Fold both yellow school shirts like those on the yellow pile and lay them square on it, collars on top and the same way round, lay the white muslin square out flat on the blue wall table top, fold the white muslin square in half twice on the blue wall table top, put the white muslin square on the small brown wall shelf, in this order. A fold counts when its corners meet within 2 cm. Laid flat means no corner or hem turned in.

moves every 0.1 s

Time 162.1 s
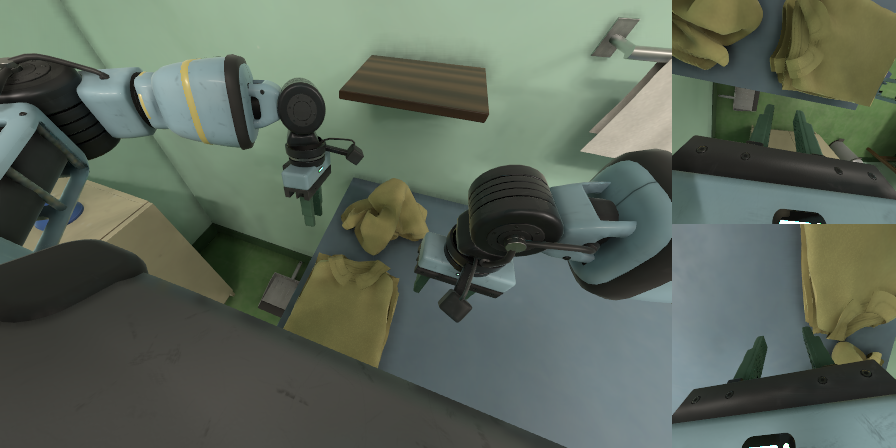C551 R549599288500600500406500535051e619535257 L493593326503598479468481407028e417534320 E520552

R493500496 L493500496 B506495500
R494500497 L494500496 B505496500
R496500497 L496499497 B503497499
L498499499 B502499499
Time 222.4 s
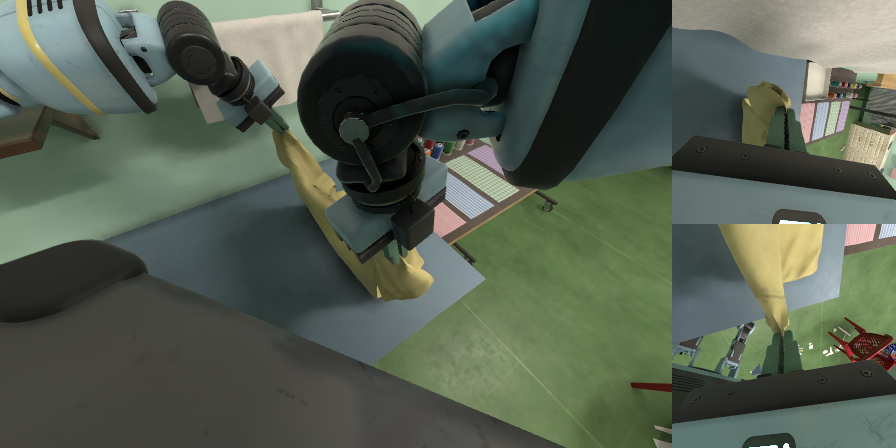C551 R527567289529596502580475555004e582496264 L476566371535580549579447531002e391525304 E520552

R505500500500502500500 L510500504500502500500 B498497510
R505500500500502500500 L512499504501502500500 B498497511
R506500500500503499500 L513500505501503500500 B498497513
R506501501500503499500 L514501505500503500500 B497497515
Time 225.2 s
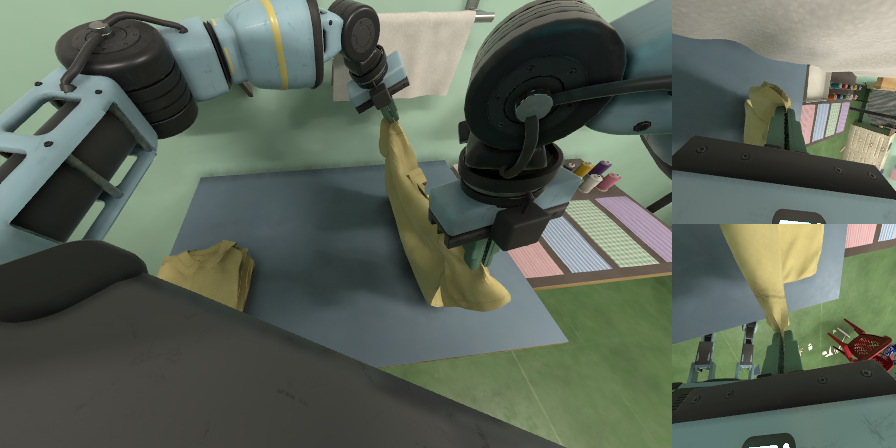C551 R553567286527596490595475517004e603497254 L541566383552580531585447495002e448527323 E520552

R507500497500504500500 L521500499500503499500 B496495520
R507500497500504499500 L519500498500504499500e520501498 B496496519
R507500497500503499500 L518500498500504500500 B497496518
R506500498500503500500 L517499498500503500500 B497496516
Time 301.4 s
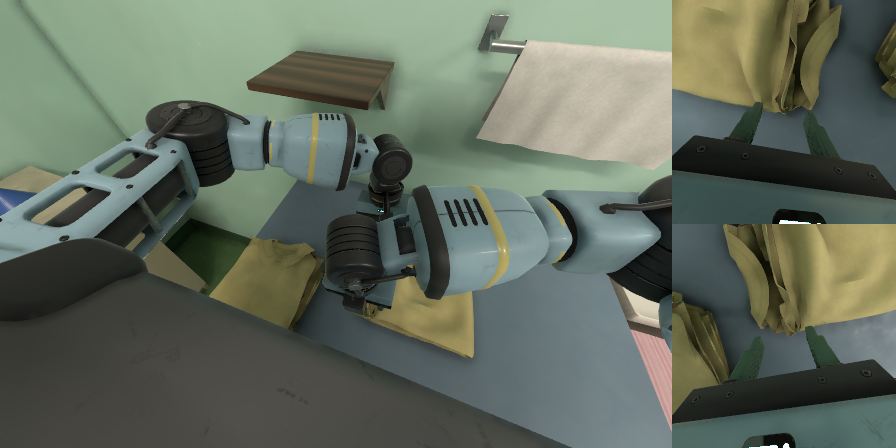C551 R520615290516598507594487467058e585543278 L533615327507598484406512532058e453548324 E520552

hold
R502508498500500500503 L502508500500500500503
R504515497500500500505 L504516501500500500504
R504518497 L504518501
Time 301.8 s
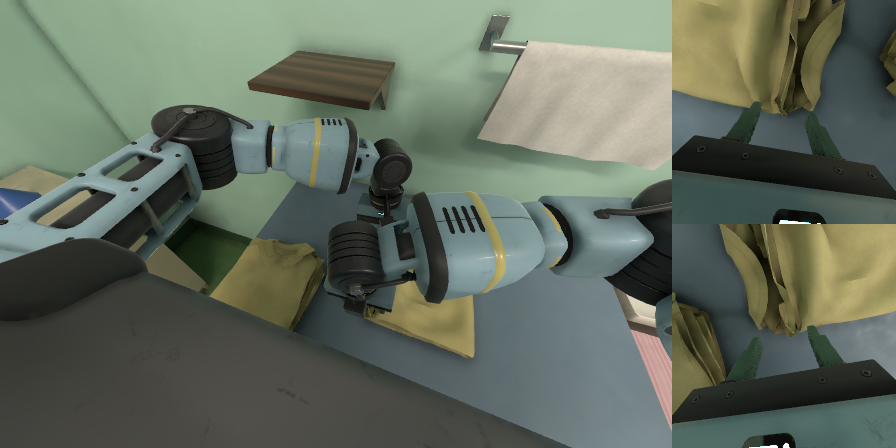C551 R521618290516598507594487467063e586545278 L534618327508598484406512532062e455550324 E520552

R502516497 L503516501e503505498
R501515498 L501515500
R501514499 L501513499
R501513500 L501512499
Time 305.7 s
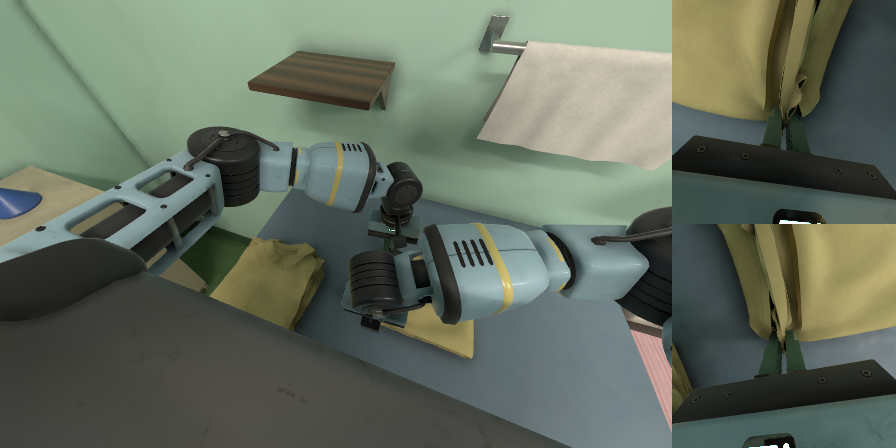C551 R528629287516599507594488468008e592550276 L541628325507598484406512532008e463555321 E520552

R500485499500500502500 L502484500501500501500
R500482499500500502500 L502483499501500502500
R501482499500500503500 L503483499501500502500
R503481499500500503500 L504481499502500502500
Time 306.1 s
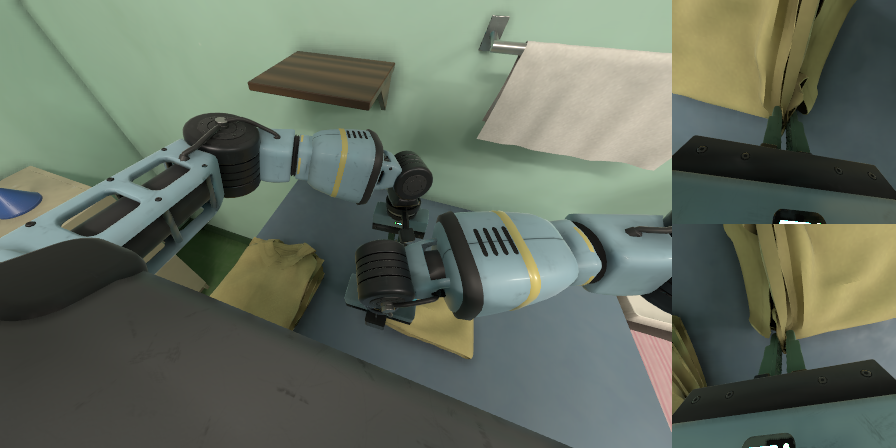C551 R529622286512599507594491468008e595546275 L542621325505599486406509533008e465550321 E520552

R503480499500500503500 L503479499502500503500
R504478499500500502500 L503478499
R504479498500500502500 L503479499501500502500
R503487499 L502487500
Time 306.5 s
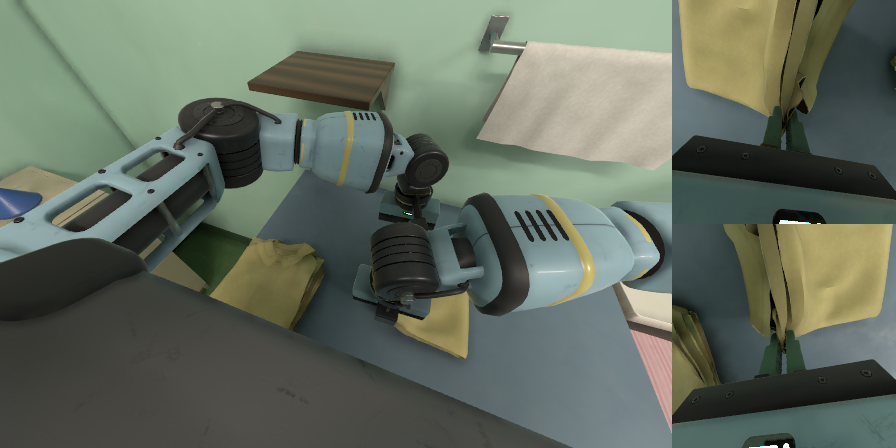C551 R530612286508599508594495468008e600541272 L544611324502599489406506533008e467545321 E520552

L501496500
hold
L500500500
hold
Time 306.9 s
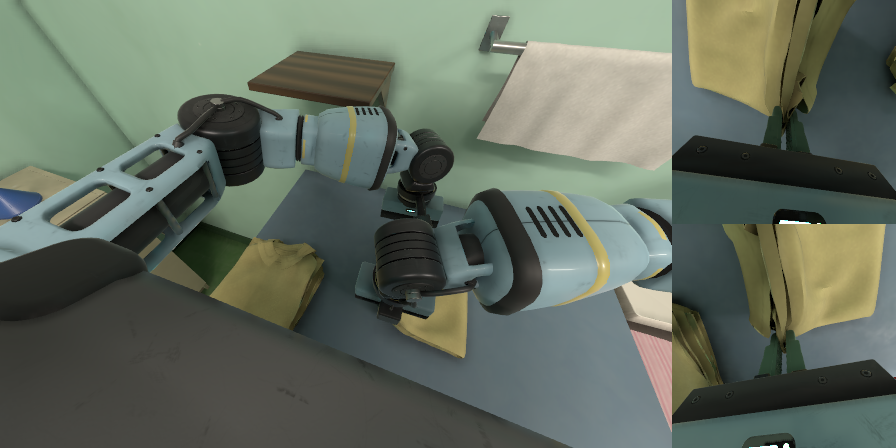C551 R530611286508599508594495468008e600540272 L544610324502599489406505533008e467545321 E520552

hold
R504483499500497501500 L500484500500497501500e501488500
R508467498501495501500 L500467501500494502500e500480500
R510462497501494501500e514474489 L501461501501494501500e500477499
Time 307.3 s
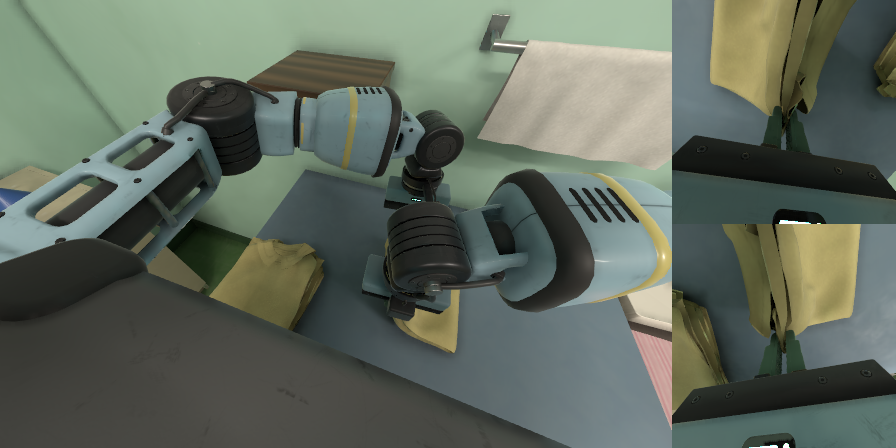C551 R533602285507599509596496472008e603536270 L544601324501599489404504527008e467540321 E520552

R509465496500493501500 L500465500500494501500e500481499
R508468498500493501500 L500467501500493501500e501481498
R509472498500493501500 L500473501500493502500
R509474499500492502500 L500474501500492502500
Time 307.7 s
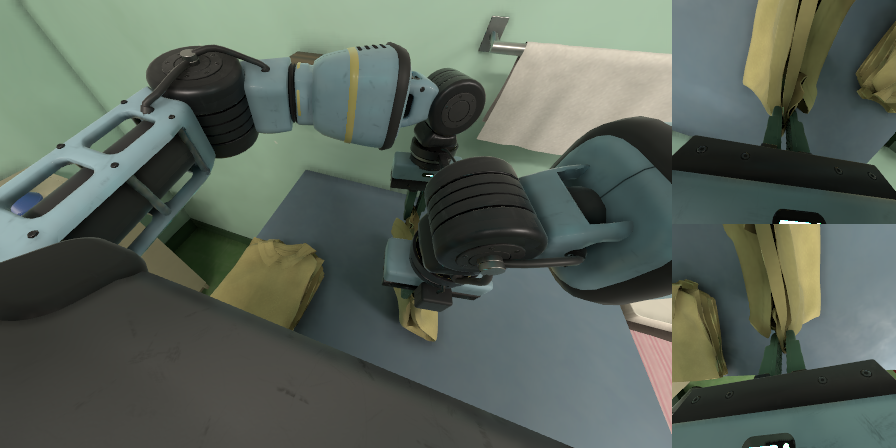C551 R537588284504599510599498483008e609528265 L544587324500599490402502517008e467532320 E520552

R508478499499490502500 L498478501500490503500
R508478501499489502500 L496477502500489503500
R509478503500489503500 L495478503500489503500
R509480504500489503500 L494480505500489503500
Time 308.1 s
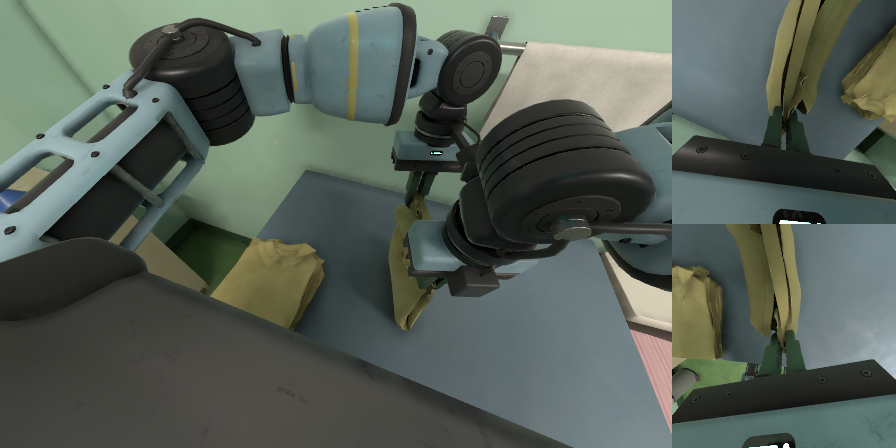C551 R540579285498600510600502499008e615525260 L542578325498599489400498501007e467527319 E520552

R509482504500489503500 L493481504500490503500
R509483505500489502500 L491483505500490503500e495486498
R509483505499489502500 L490484505500489503500
R508484506499489503500 L490485505500489503500
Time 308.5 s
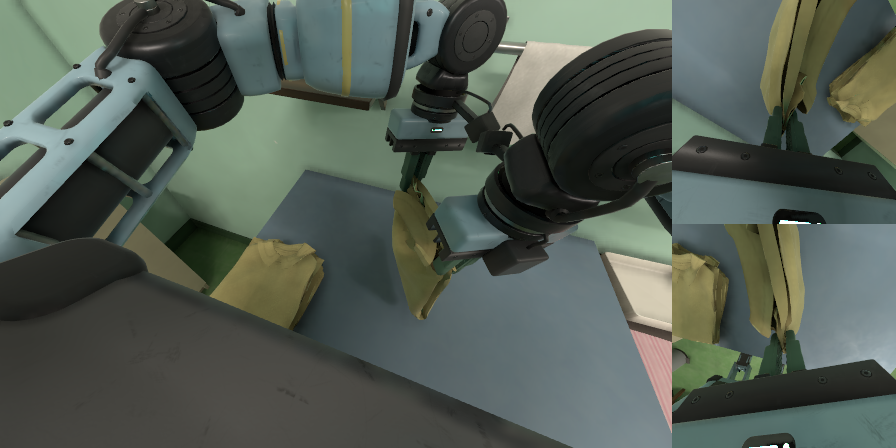C551 R544571287493599508599506516008e619524256 L538570327495599489401494484007e465522319 E520552

R508487506500489503500 L491486505499489503500
R507489507500489502500 L492488504499489503500
R505490507500489502500 L492490503500489503500
R504491507499489503500 L492491502499488503500
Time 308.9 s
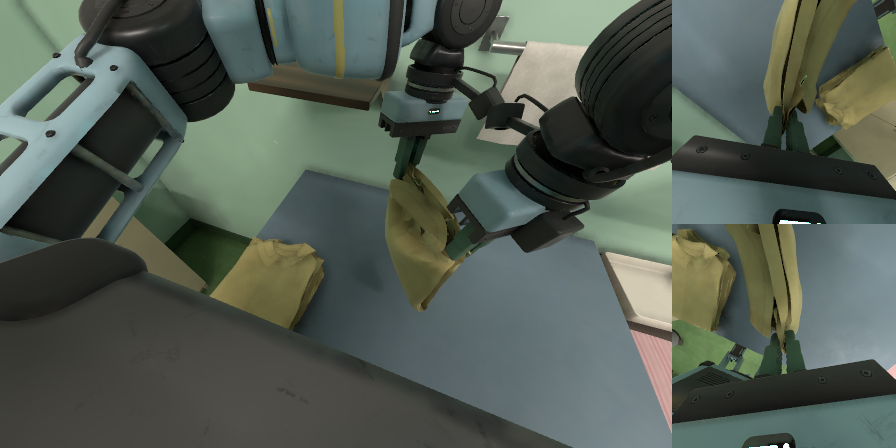C551 R547566290487599506594510532008e622525253 L535565329493599487406490468007e463519318 E520552

R503492507498488503500 L492492502498487503500
R504492507498487502500 L492492501498487502500
R504493507498486502500 L492492500498487502500
R503493507498486502500e498500502 L491493499498487502500e493494500
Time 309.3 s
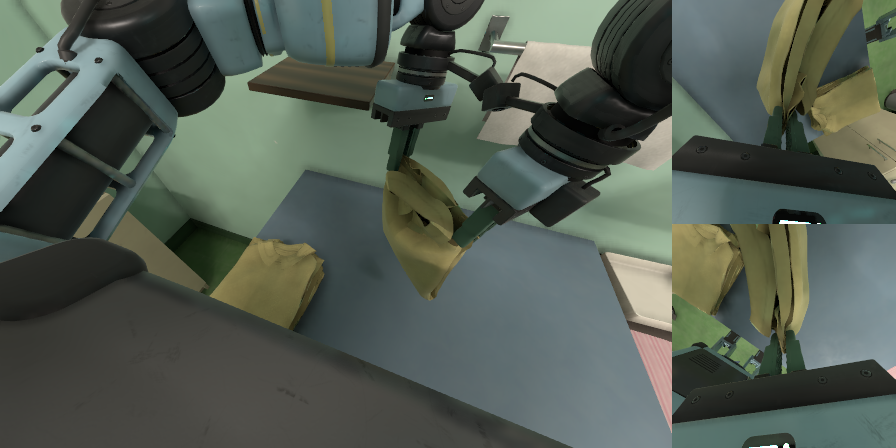C551 R549563293483599500585515550008e622527254 L531562329493598483414485450007e461517319 E520552

R503493507498487502500 L492493498498487503500e492494499
R504493508498487502500 L491493497498487503500e493495500
R504494508498486502500 L491493496498487502500e491494500
R504495508498486502500 L491495496498486502500
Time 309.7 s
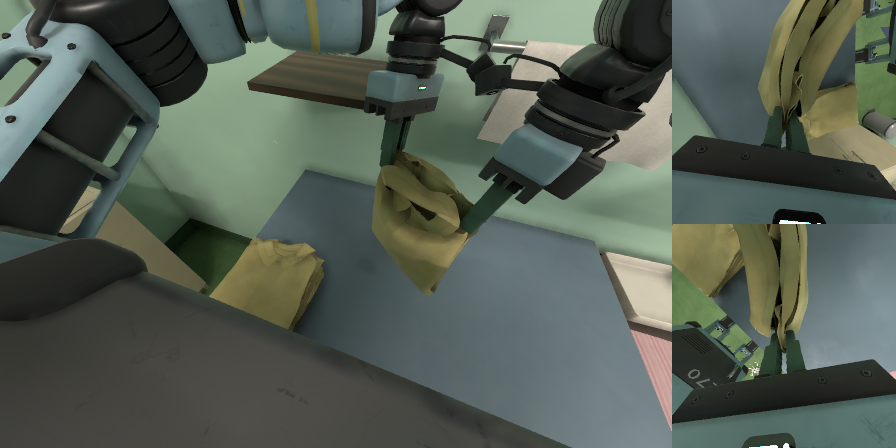C551 R550560296481598493573519566008e620527255 L527558327494598479427481435007e457514318 E520552

R504494508498487502500 L491494496497486502500
R504494509498487502500 L491494495497487503500
R504495509498487502500 L491495495498487503500
R504496509498487502500 L490496494498487502500
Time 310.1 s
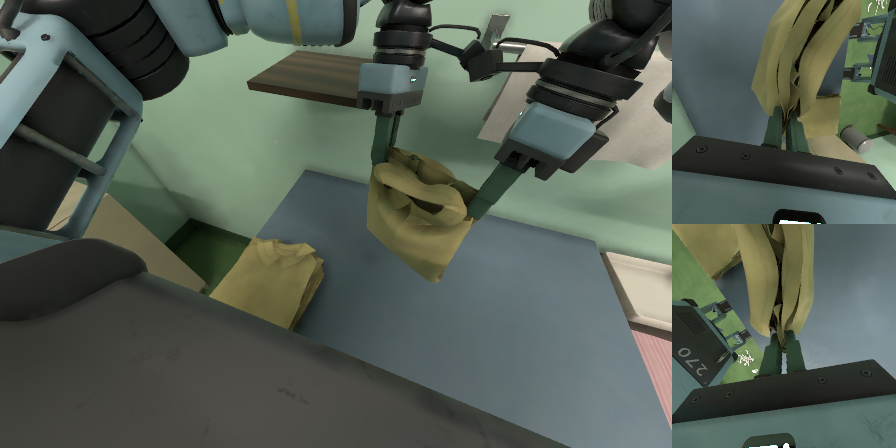C551 R552557300480597486558523578008e617528258 L523556325495597474442477422007e452513319 E520552

R504497510498487502500e493494505 L490496493497487502500
R504497510498487502500e493488503 L490497493497487502500
R505497510498487502500e493489503 L490498493498487503500
R505499510498486502500e492489504 L490498493498487503500
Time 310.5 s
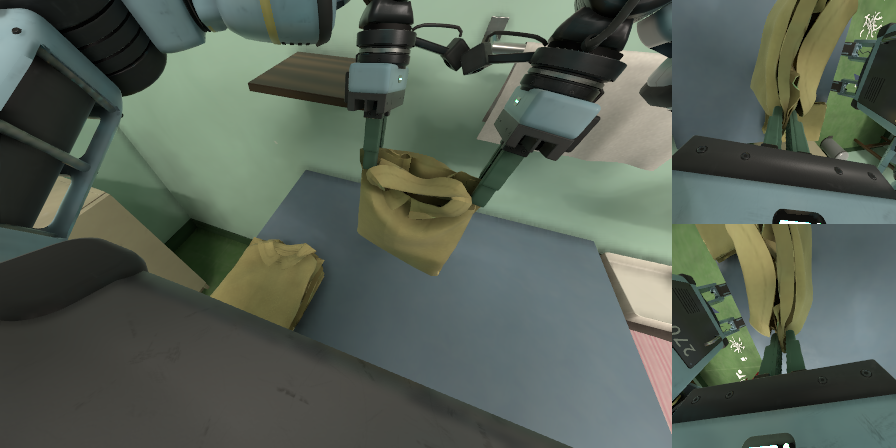C551 R554557305480596479540528587008e614525260 L519556322498596470460472413007e447512319 E520552

R504500509498487502500e492490505 L491499493498487502500
R502498506499493501500e494494503 L494498495499492501500
R501499502500498500500e498499502 L498500498
Re500500501
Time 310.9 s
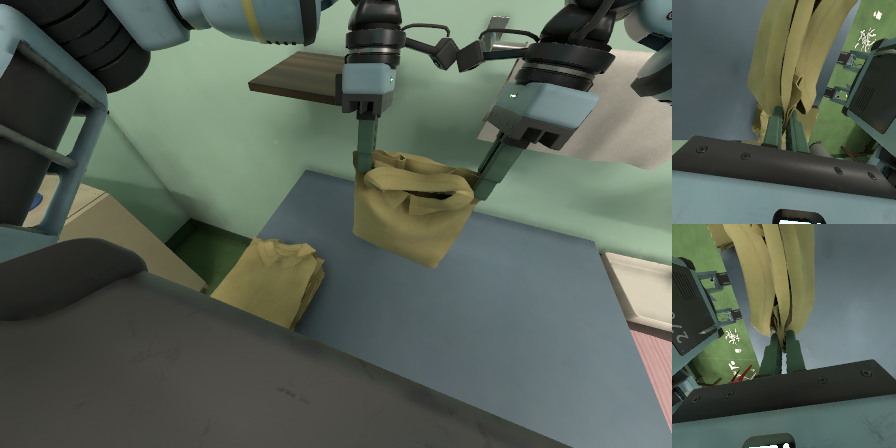C551 R555556307481595476531529590008e612522262 L517555321499595469469470410007e443512319 E520552

hold
hold
hold
hold
B499502500
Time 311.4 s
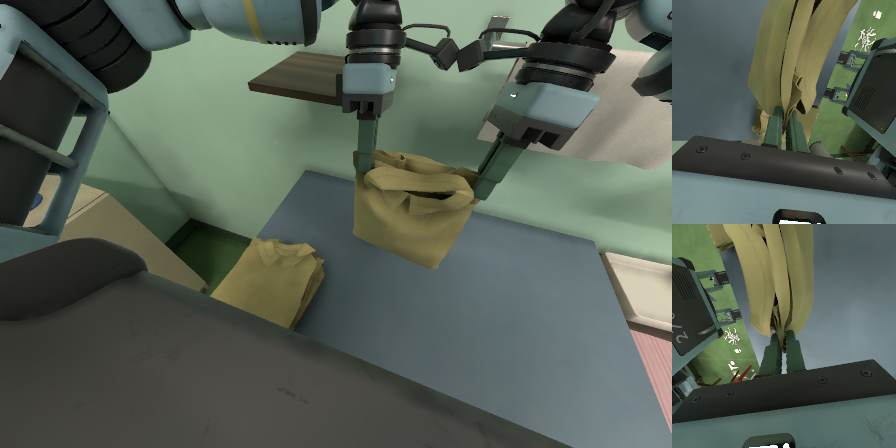C551 R555556307481595476532529590008e612522262 L517555321499595469469470410007e443512319 E520552

B498505500
B496510500
B494515500
B491519500
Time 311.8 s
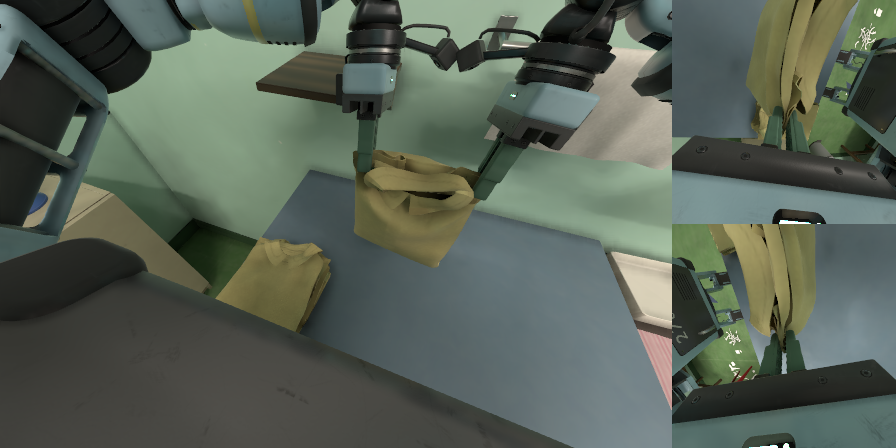C551 R555556307481595476532529590008e613522262 L517555321499595469469470410007e444512319 E520552

B489523501
B488527501
B487531500
B486533500
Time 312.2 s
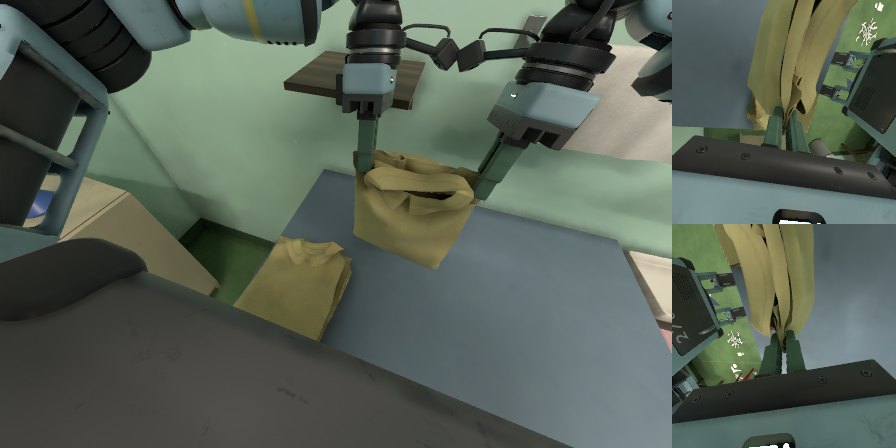C551 R555556307481595476532529590008e614522262 L517555321499595469469470410007e445512319 E520552

B485535501
B484536501
B484536500
B484536500
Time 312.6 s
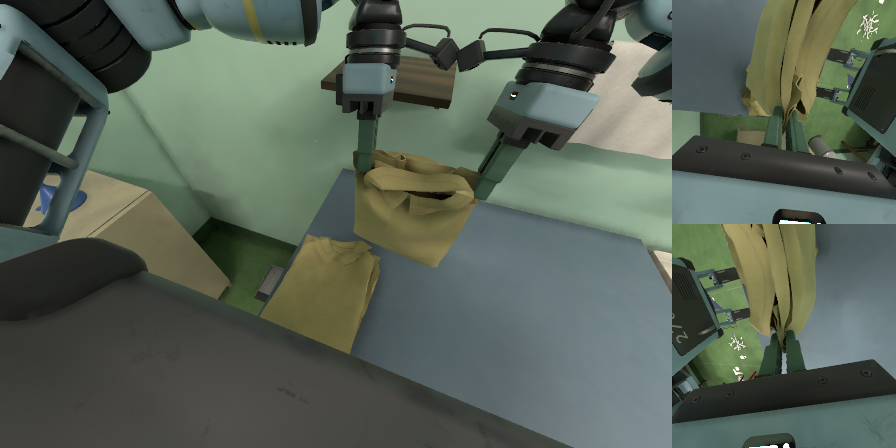C551 R555556307481595476532529590008e614522262 L517555321499595469469470410007e445512319 E520552

B484536500
B485535501
B486533501
B487530500
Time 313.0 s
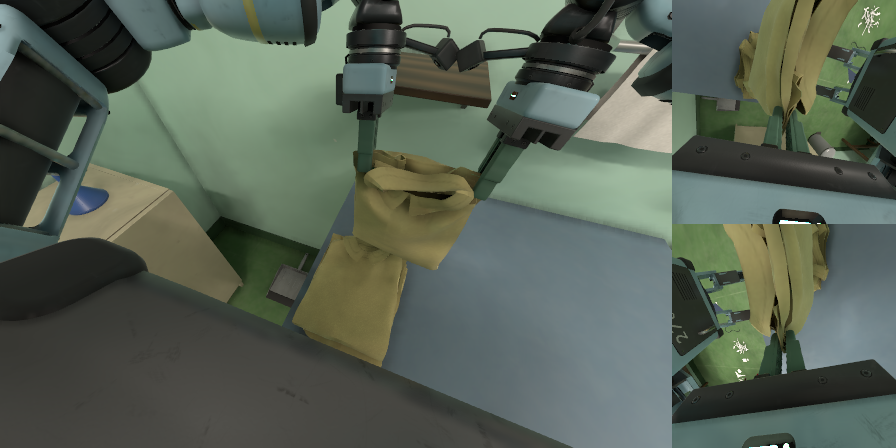C551 R555556307481595476532529590008e614522262 L517555321499595469469470410007e445512319 E520552

B488526500
B490523500
R501500500500499501500 B492519501
B493514500
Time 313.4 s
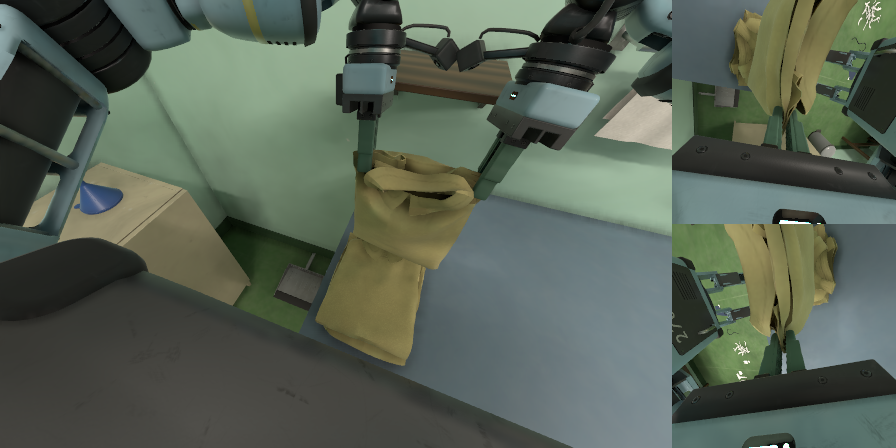C551 R555556307481595476531529590008e613522262 L517555321499595469469470410007e444512319 E520552

R501501500 B495510500
hold
hold
hold
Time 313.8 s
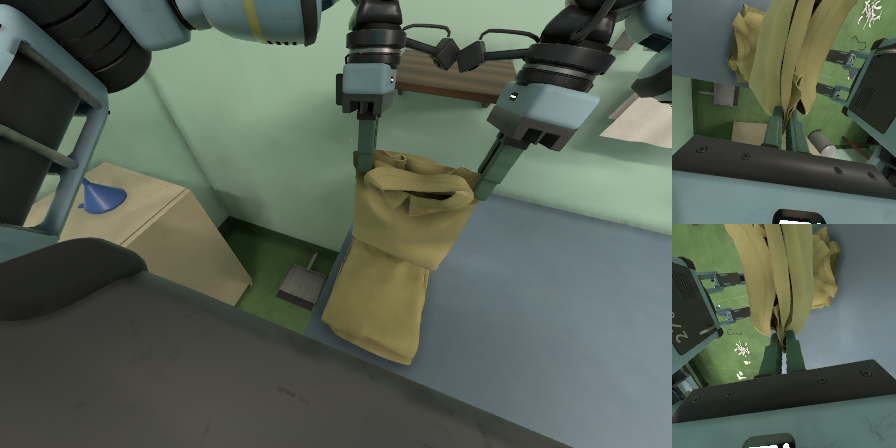C551 R555557307480595476531529590008e612523262 L517555321499595469469470410007e443512319 E520552

hold
hold
hold
hold
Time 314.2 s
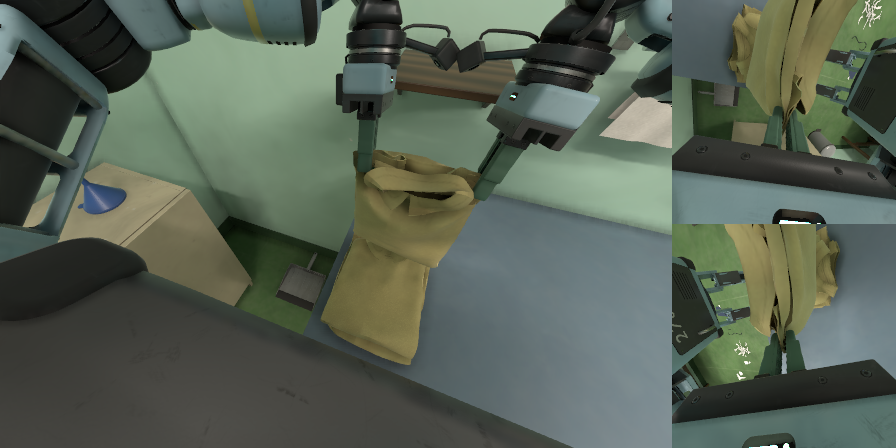C551 R555556307480595476531529590008e612523262 L517555321499595469469470410007e443512319 E520552

hold
hold
hold
hold
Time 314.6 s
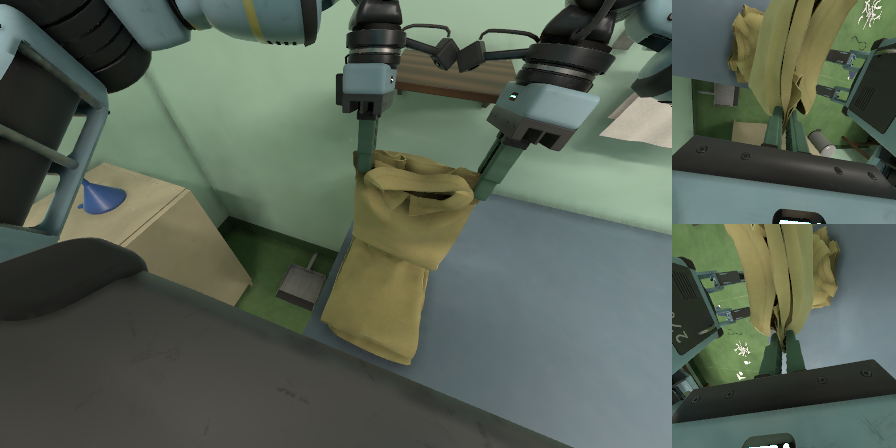C551 R555557307480595476531529590008e612523262 L517555321499595469469470410007e443512319 E520552

hold
hold
hold
hold
R496500489499500500500 L496500489499500500500
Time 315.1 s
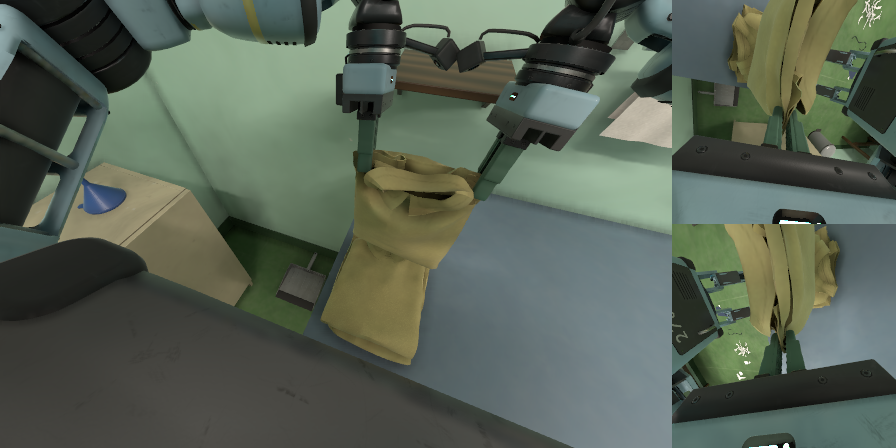C551 R555557307480595476531529590008e612523262 L517555321499595469469470410007e443512319 E520552

R492500479498500501500 L492500479498500501500
R491500475498500501500 L490499475498500501500
R491500475498500501500 L490499476498500501500
R491500476498500500500 L491500477498500501500e489497498
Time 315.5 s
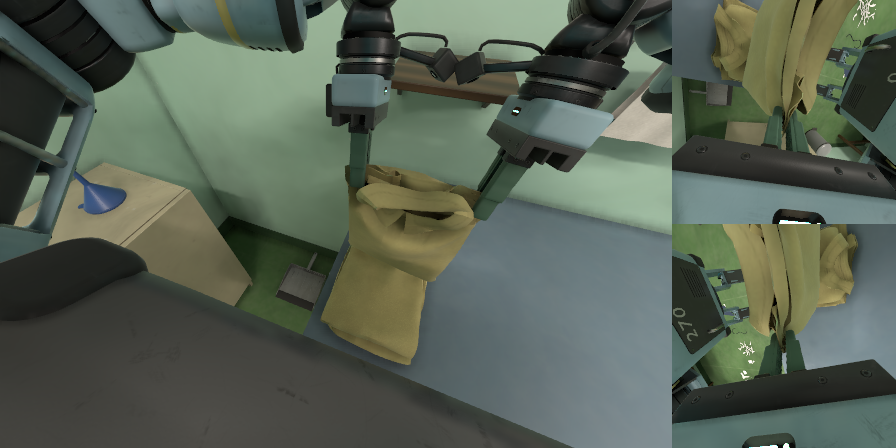C551 R551557297479594473531532590008e615523259 L513555311498594467469468411007e438512319 E520552

R492500477498500500500 L491500477497500500500e488495497
R492500478498500501500 L491500477497500500500
R491500479497500501500 L491500479498500501500
R492500479497500501500 L492500480498500501500
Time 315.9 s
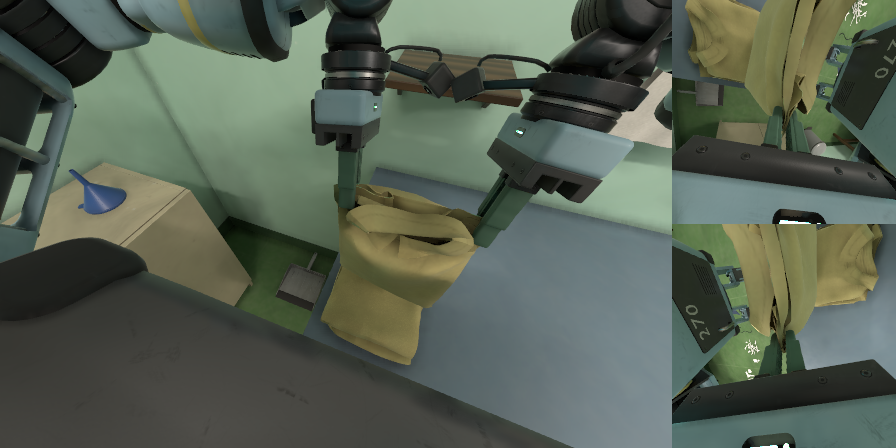C551 R548557287479593471531535588008e618523257 L509556301498593464469465412007e434510318 E520552

R493500480498500501500 L493500480497500501500
R493501480498500501500 L493500480
R493501481498500501500e503498497 L493501481498500501500
R493501482498500501500e503497497 L493501482
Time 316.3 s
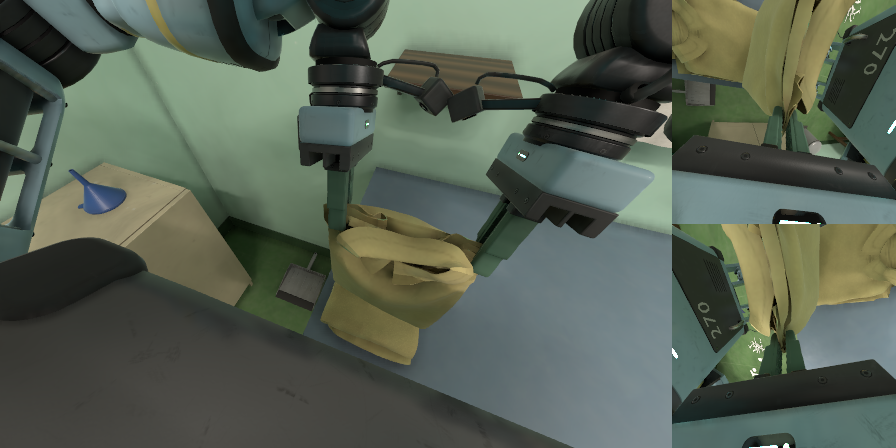C551 R544557279478592468531538587008e619523255 L506556292497592461469462413007e431510317 E520552

R493502482e502499498 L493501482498500501500
R493503482498500500500e503500498 L493502482
R494502483498500501500e502500499 L493502483498500500500
R494502483e502500497 L493502483498500500500
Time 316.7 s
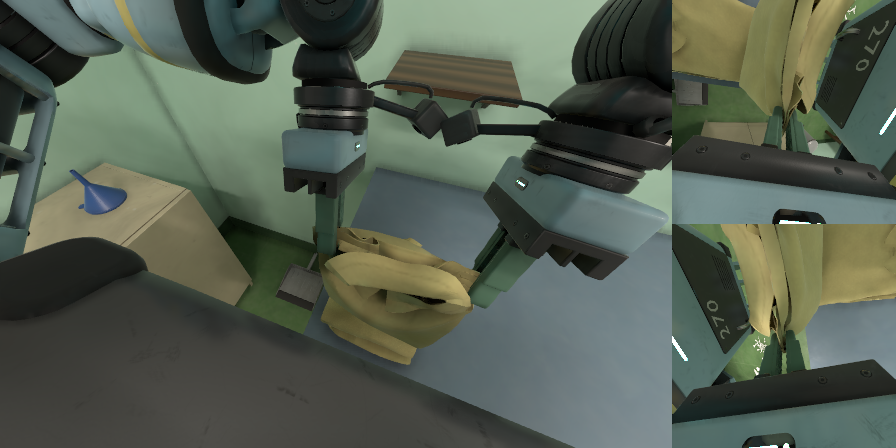C551 R541558271477591466531540586008e620523254 L503557285496591459469460414007e429510317 E520552

R494503483498500501500e502501498 L494503484498500501500
R494503484 L494503484
R495504485498500501500 L494503485498500501500e497497498
R495504486 L494503485
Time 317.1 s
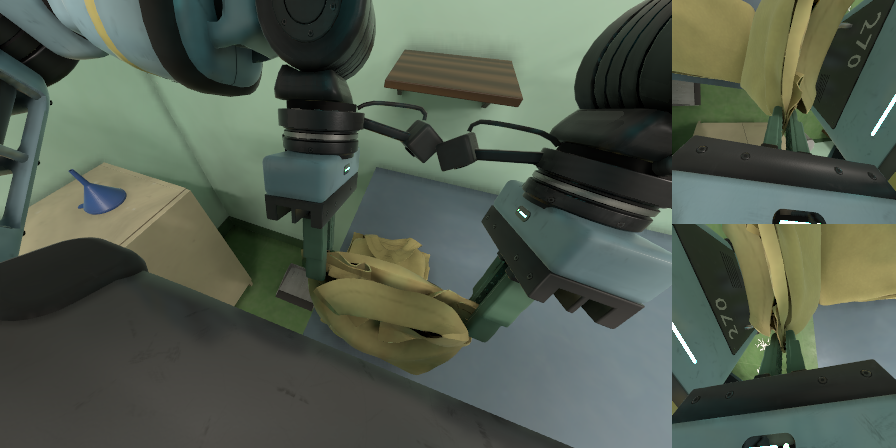C551 R539560264476590464530542585008e621523253 L500558278495590457470458415007e427509316 E520552

R495503487 L495503487
R497502492499499500500 L497502492499500500500
R499501497
hold
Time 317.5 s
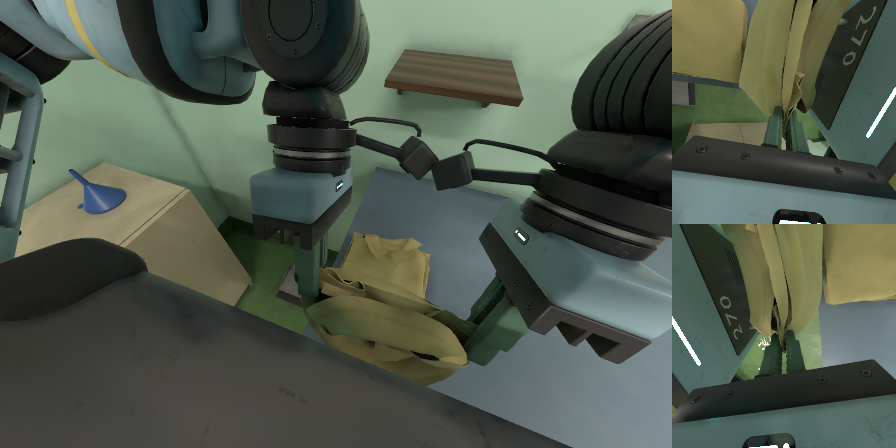C551 R537560260476590463530543585008e621523253 L499559274495590456470457415007e427509316 E520552

hold
hold
hold
hold
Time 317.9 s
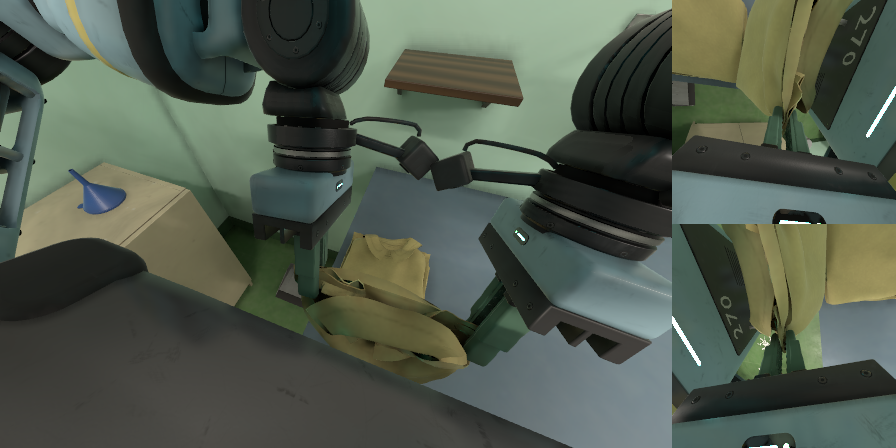C551 R537560260476590463530543585008e621523253 L499559274495590456470457415007e427509316 E520552

hold
R501503502500499500500 L500503500500498500500
R501506504500498500500 L501506500500497500500
R501508505500497500500 L501508501499497500500
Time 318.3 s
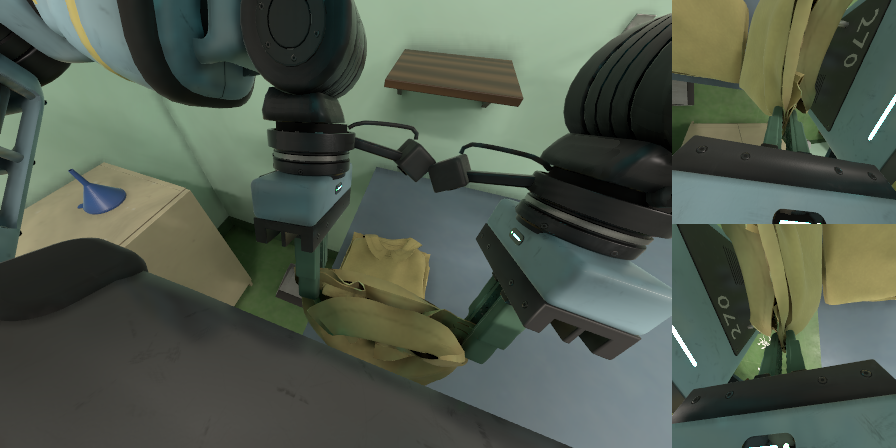C551 R538562261477590462529543586008e621524254 L499561274496590456472457414007e426510316 E520552

R502508506500497501500 L500509502499497500500
R503509506500497501500 L500509502500497500500
R503509507500497500500 L501508502500497500500
R503509507 L502509504
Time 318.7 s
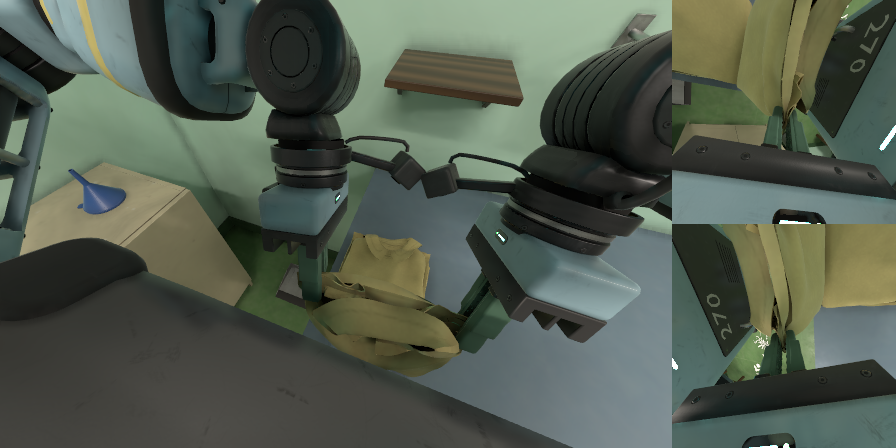C551 R539566263478590461524543587008e621527255 L499564275498589455475456413007e425512317 E520552

R503509508 L502510507
R503509510 L503510510
R504510511 L504510512501501500500e504503502
R504511511500501500500 L505510513e505503502
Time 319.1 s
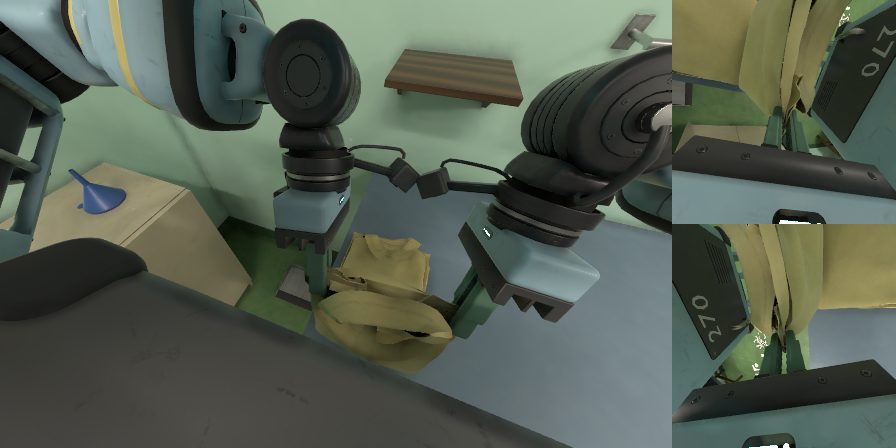C551 R540570268478590461524543587008e621530256 L501569279498590456475456413007e426515318 E520552

R505511512e500504500 L506511514e504507503
R505512514499501500500 L505513515499501501500e505508504
R505512516499501501500 L506513517498501501500
R506515516498501501500 L507515518498501501500
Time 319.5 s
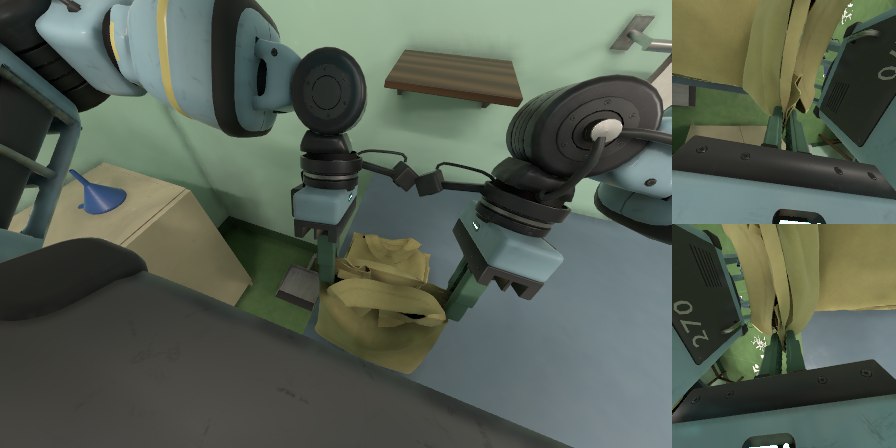C551 R542575274477589460526545586008e621533257 L503574286496589454474455414007e429518320 E520552

R507515517498500501500 L507515518498501501500
R506516518498500500500 L507516519
R506516518498501500500 L507517520498500500500
R507516519498501501500 L507517520497500500500
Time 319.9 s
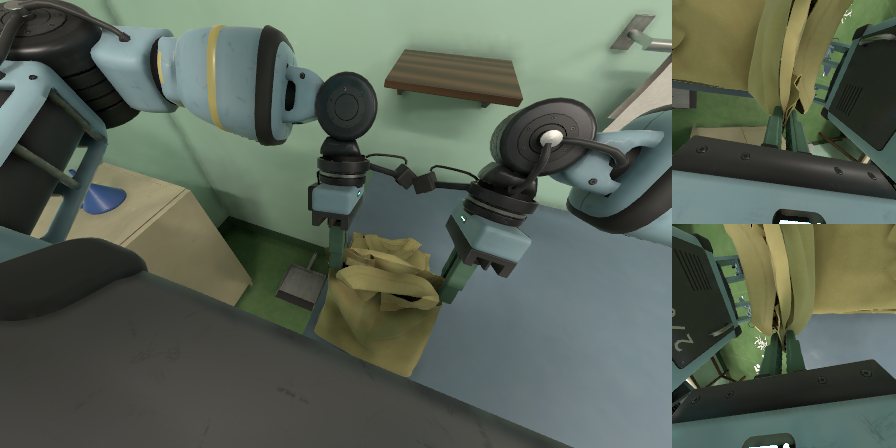C551 R545582281476587458526548584008e619538258 L506581294495587452474452416007e432524322 E520552

R507517519497501501500 L507517520497501501500e511512504
R507518519497501501500e494509506 L507518520497501502500e514510503
R507518519497501501500 L508518520497501501500
R507517520497501501500 L508518520497501501500
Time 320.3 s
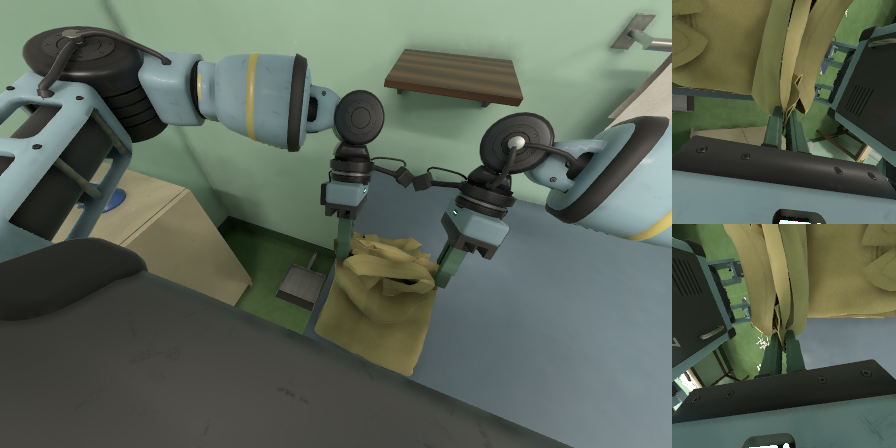C551 R548590290474585454527552581008e617542261 L510589303493585447473448419007e438530324 E520552

R506521518496501501500 L506521519497501501500
R506518519497500501500 L507518520498501501500
R506518518498500501500 L507518520497500501500
R507518518498501502500 L507519518497500501500e518514501
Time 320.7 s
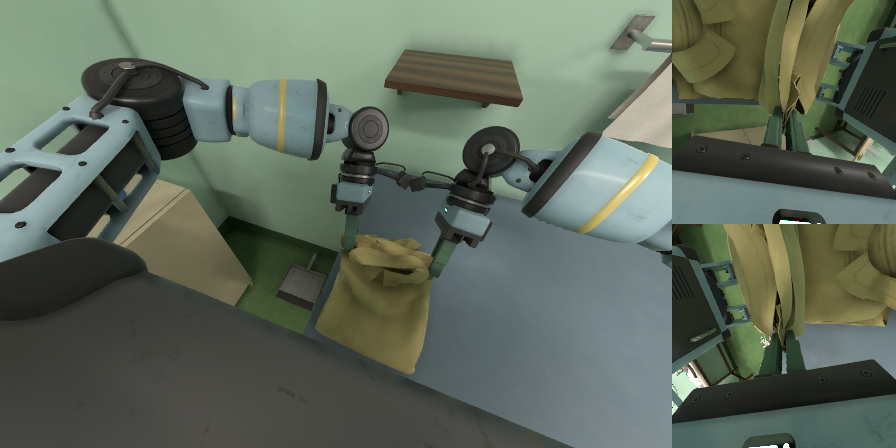C551 R551598298472582450526557578008e612548264 L513597312491582443474443422007e444537325 E520552

R507518518497501502500 L507519518497501501500e519513500
R506517516497501501500 L506517517497501501500e518512499
R505516514497500501500 L505516515497500501500
R504513513498500500500 L505514512498500501500
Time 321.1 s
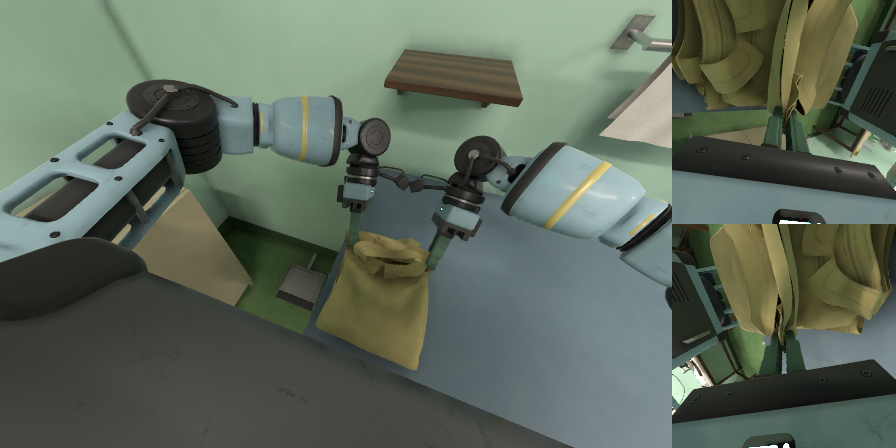C551 R554606305470579446526561575008e607553268 L515605319489579439474439425007e452543324 E520552

R503512511498500500500 L504513510
R503511510 L504511510499500501500
R503510509499500501500 L503510509
R503508507498500501500 L502509507499500501500
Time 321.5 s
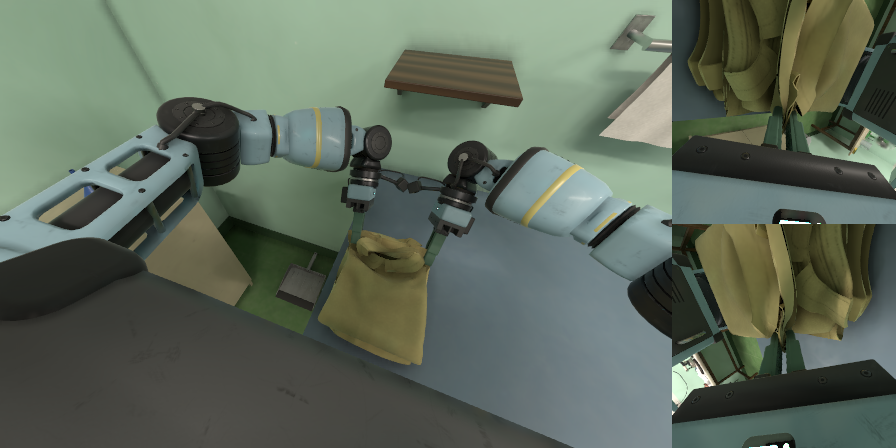C551 R555611310469577444525563574008e602556270 L517610323488577438475437427007e457547323 E520552

R502507505 L502507505498500501500
R501504503 L501504503
hold
R500500500500500500500
hold
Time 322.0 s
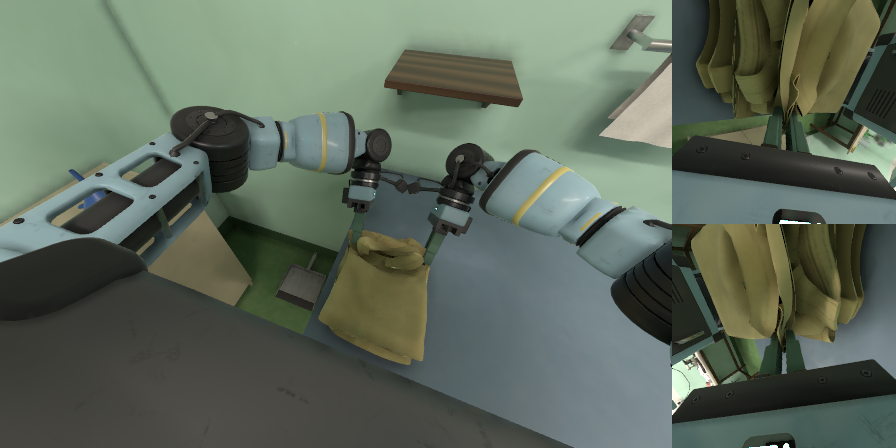C551 R556613311469576443525564573008e600557272 L518612325488576436475435428007e460549323 E520552

hold
hold
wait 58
R501503502499500500500 L501503503499500500500
R502507505498500501500 L502506505
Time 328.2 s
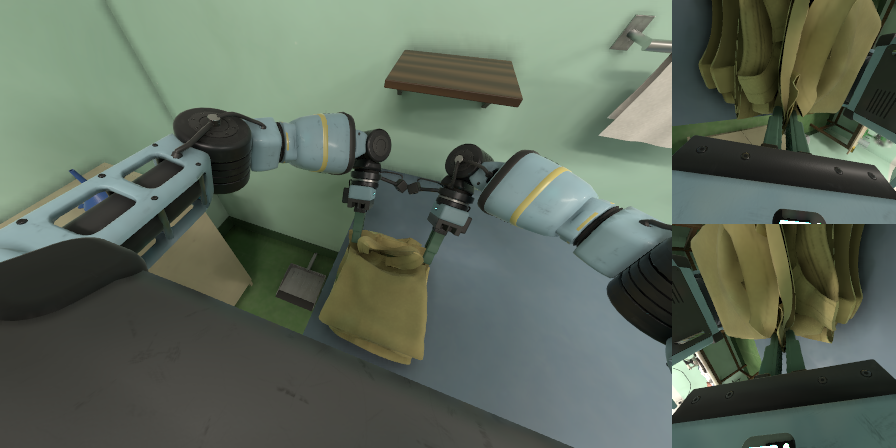C551 R556614312469576443525565572008e599557272 L518612326488575436475435428007e461550323 E520552

R502507505498500501500 L502507505498500501500
R501505504498500501504 L501505504498500501505
R501503503 L501503502
R501502502499500500504 L501502502500500500506
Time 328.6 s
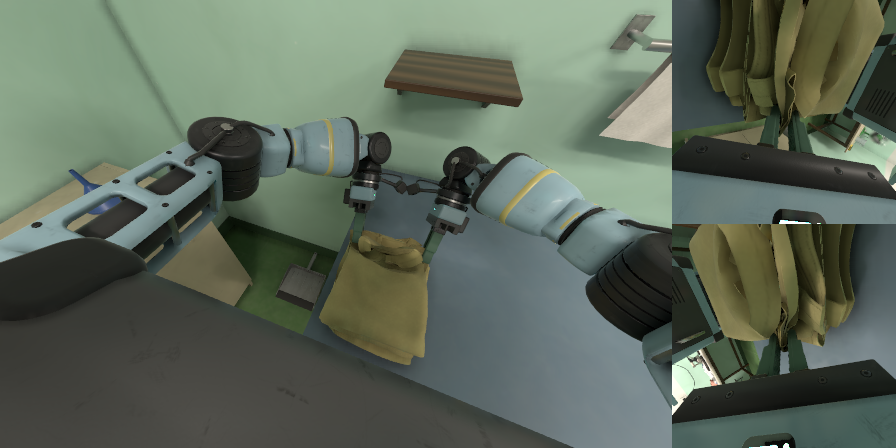C551 R557615313468574441524567570016e595559273 L518614327487574434476433430016e464553321 E520552

L501501502500500500500
R500501501500500500508 L500500501500500500508
R500500502 L500500501
R500500503 L501500503499500500500
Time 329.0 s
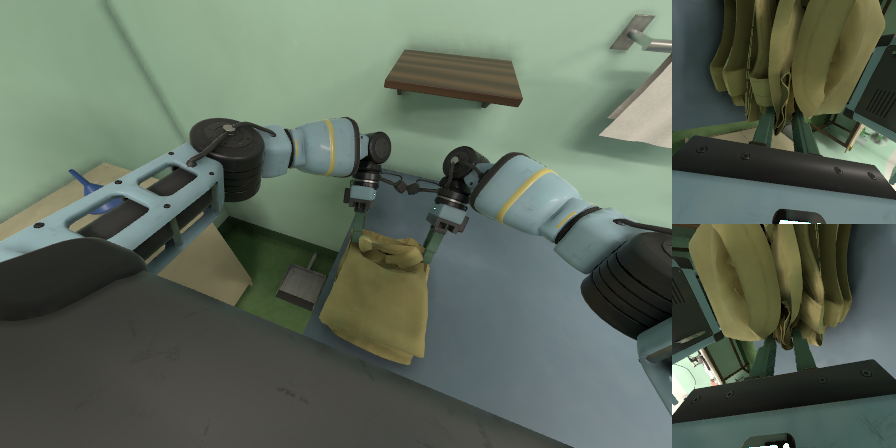C551 R557616314468574441524567570024e594559274 L519614328487574434476433430024e465553321 E520552

R502498506 L503498506
R504496509 L504496509
R505493512 L504494512
R505492514 L505492514
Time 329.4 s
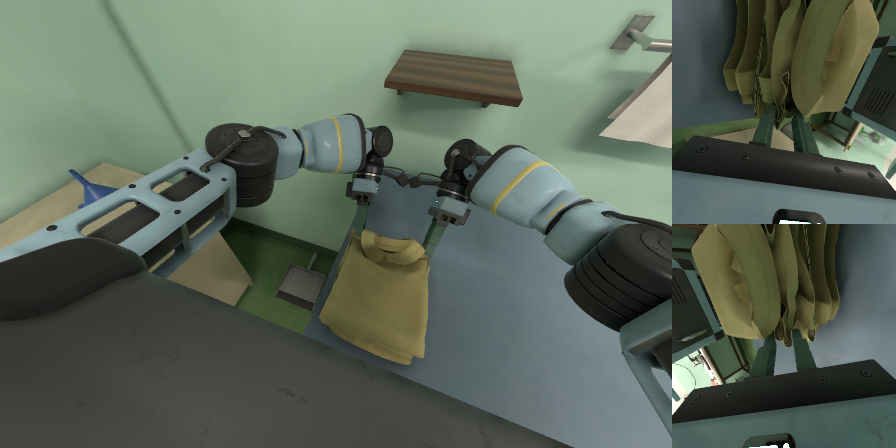C551 R559613318468574441524567570024e589558276 L520612332487573433476432431024e470554319 E520552

R505490515 L505490515501501500500
R505490514 L505490514502501500500
R504490510501500499500 L503490511
R503491505 L501491507501500500500
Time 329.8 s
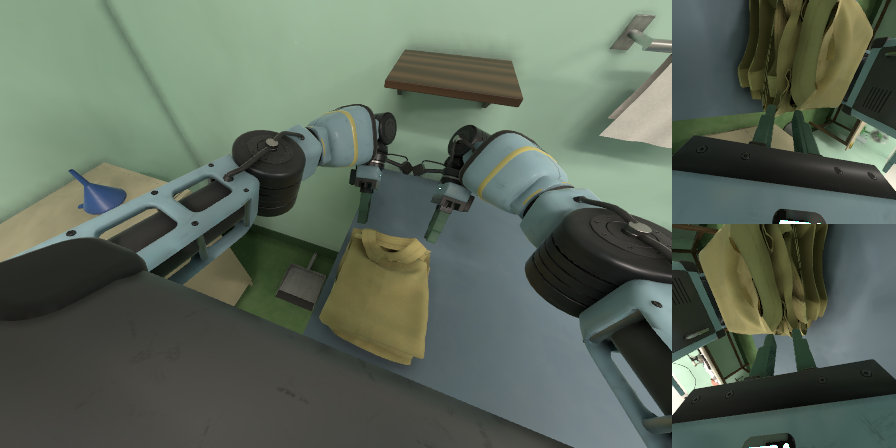C551 R561609323468574441525567570024e577556280 L522608338487574434475433430024e481554315 E520552

R503492504e486492504 L501491505
R504490505502500499500e497486503 L501490506502500499500
R504485505505500498500 L499487505504500499500e483482511
R505484501505500498500 L497484504505500498500e473475515
